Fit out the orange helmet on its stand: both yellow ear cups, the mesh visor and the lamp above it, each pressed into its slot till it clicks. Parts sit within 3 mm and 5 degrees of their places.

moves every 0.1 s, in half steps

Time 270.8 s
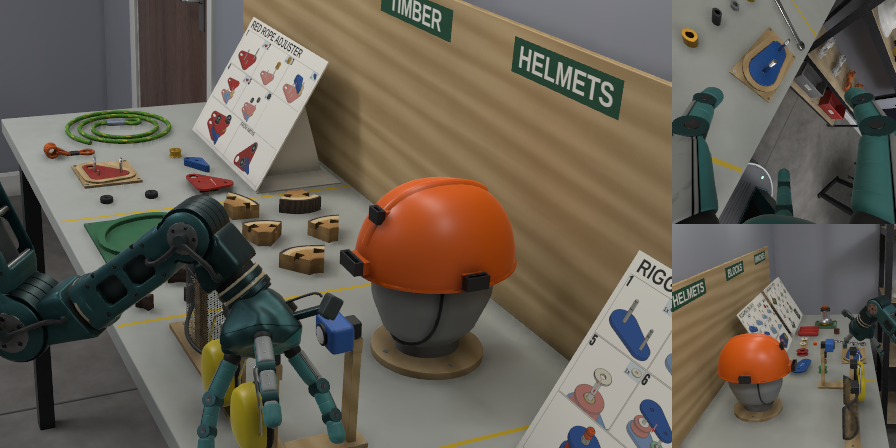C523 R488666495517569430416472453148t500416653i573542653m427542653e410658540

hold
R500496500
R500484500e500486500
R500470500e498468500
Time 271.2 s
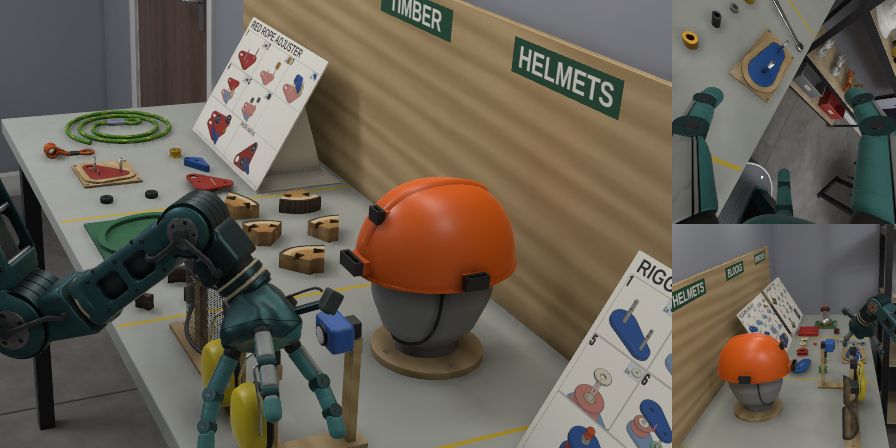C523 R488663495517569430416472453148t500416653i573542653m427542653e410657540

R500460500e500458500
R498452500e504456499
R500448500e506456499
R500454500e504458499
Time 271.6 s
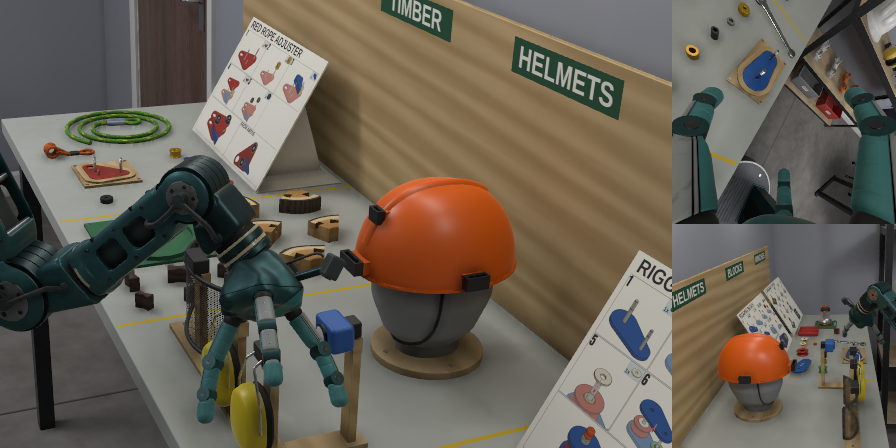C523 R488653495517569430416472453148t500416653i573542653m427542653e411648540

R500460500e500460500
R500462500e498460500
R500460500e500460500
R500462500e500460500
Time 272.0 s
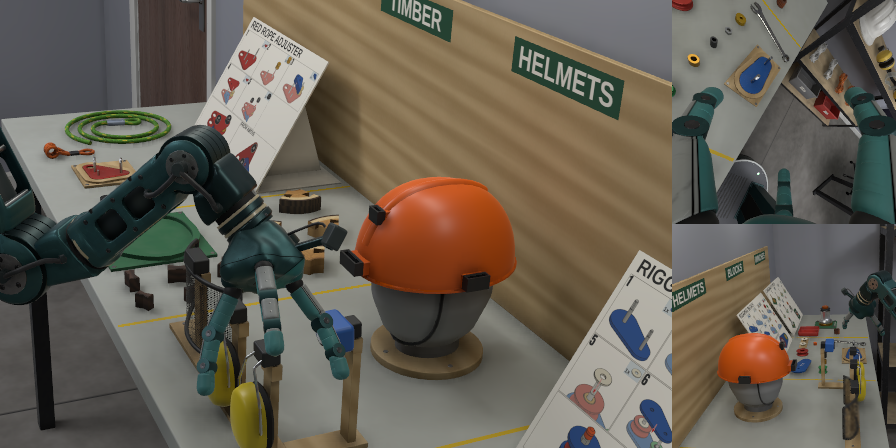C523 R488644495517569430416472453148t500416653i573542653m427542653e411639540

R500460500e500460500
R500460500e500460500
R500464500e498462500
R500476500e492464501
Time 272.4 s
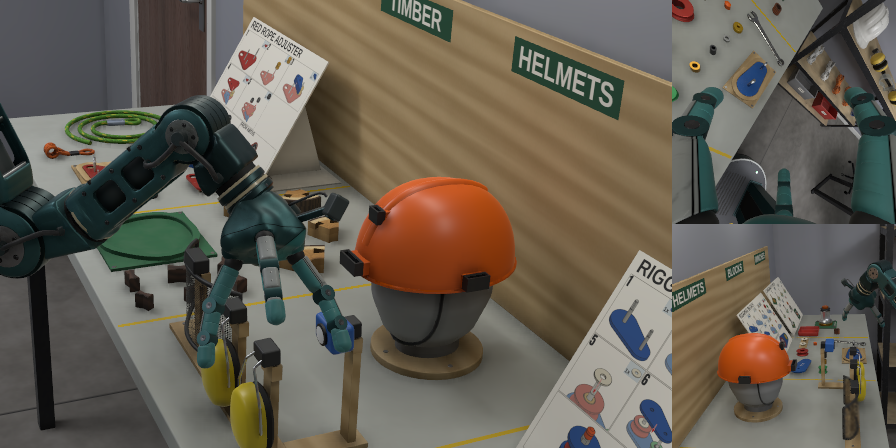C523 R488636495517569430416472453148t500416653i573542653m427542653e411630540

R500490500
hold
hold
hold
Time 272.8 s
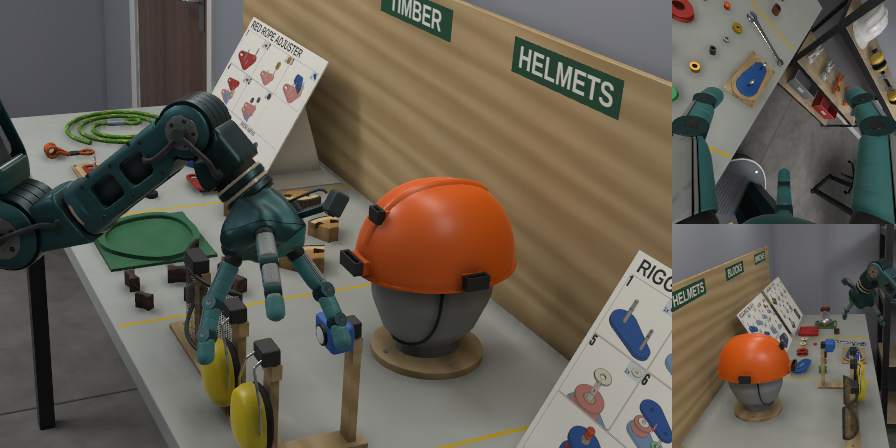C523 R488635495517569430416472453148t500416653i573542653m427542653e410627540

hold
R497502517506494499500t500503500i498499500m502499500
R491508536512488500500t500508500i493496500m507496500
R488512550516482502500t500512500i490494500m510494500
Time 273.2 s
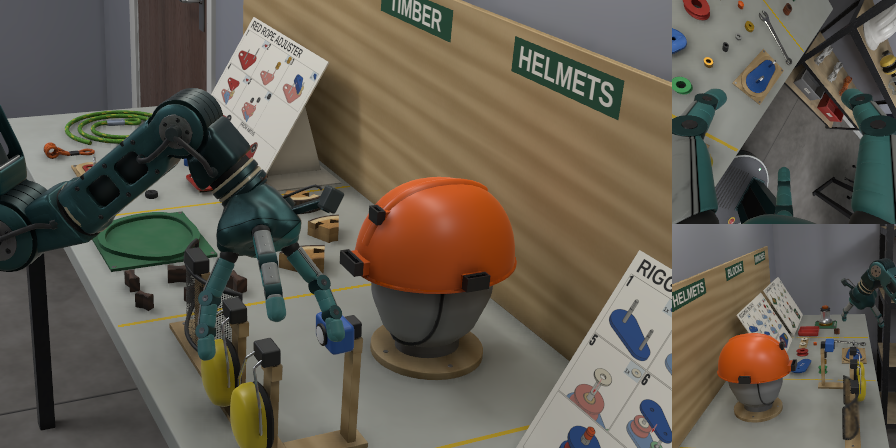C523 R487636499520572434418475448145t500419653i570540653m430540653e409628540

R487514563521476503500t500510500i490494500m510495500
R485516573525472502500t500508500i491495500m509495500
R482518582527466504500t500505500i491495500m509495500
R479520588527462504500t500505500i491495500m509495500
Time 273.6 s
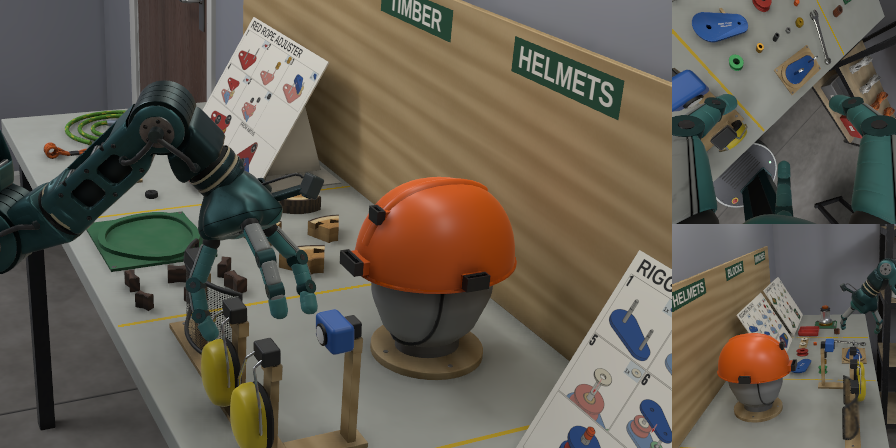C523 R484641518532584456435485425115t500432653i556532653m444533653e404630542

R477518589525460504500t500506500i491495500m509495500
R476518591525458504500t500507500i491495500m509495500
R473520589527458504500t500508500i490494500m510494500
R475520587527458504500t500508500i491495500m509495500
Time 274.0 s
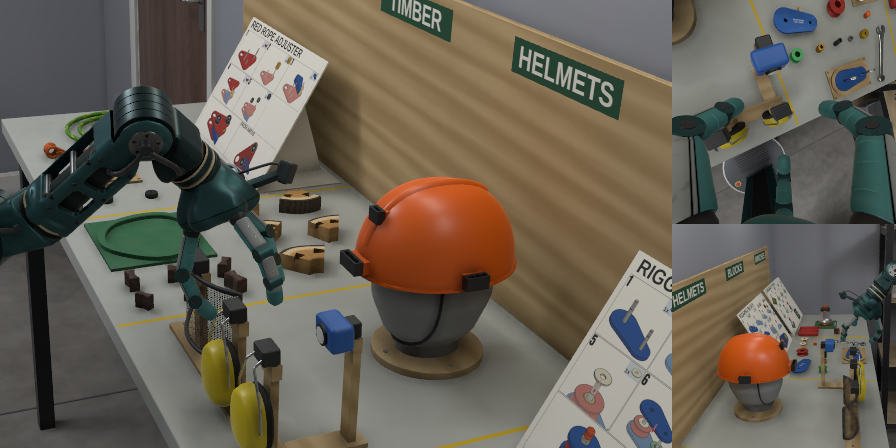C523 R479644536539590480458498409096t500439653i547527653m453527653e398632543

R476520581525460502500t500508500i496498500m504498500
R477520572523464503500t500508500i496498500m504498500
R479522562521468503500t500508500
R484520551518476501500t500501499i494497499m506497499
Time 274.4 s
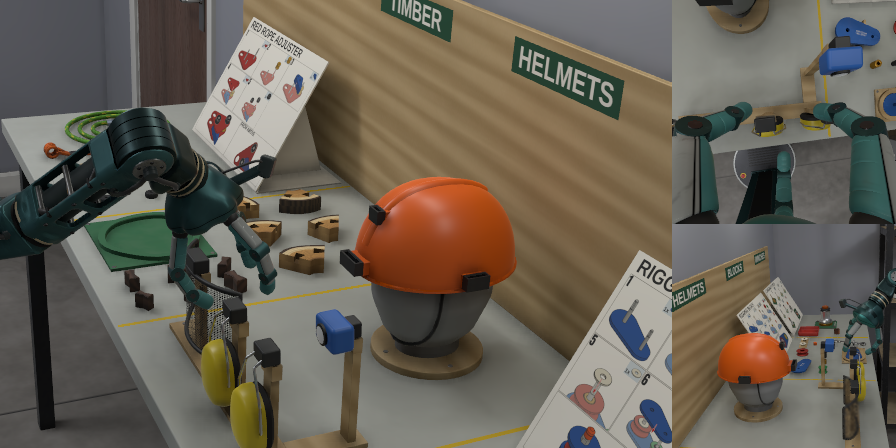C523 R474650554539592508487514402079t500450653i541524653m459524653e394633544

R486520541514482500500t500512498i481489495m519489495
R490522526510486500500t500503499i497499499m503498499
R494522515506492501500t500502501i505503501m495503501
R497514507t500497501
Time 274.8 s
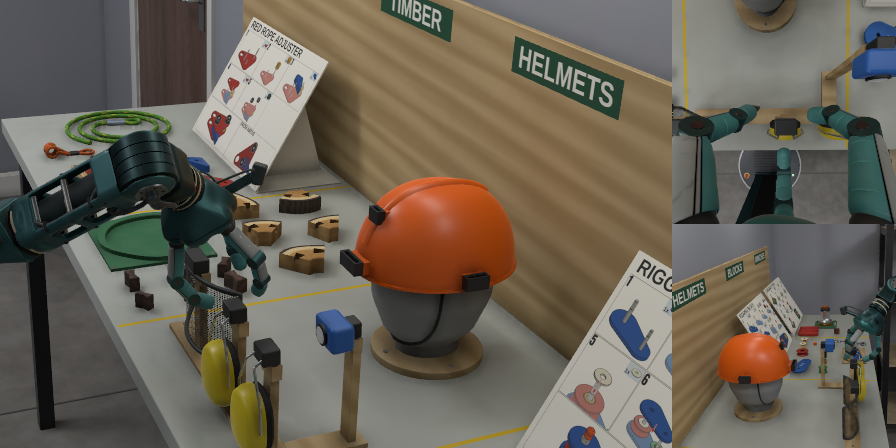C523 R471654560538591517495521402070t500454652i537521652m464521652e391633545

hold
hold
hold
R497510494502500498500t500503500i497498500m503498500
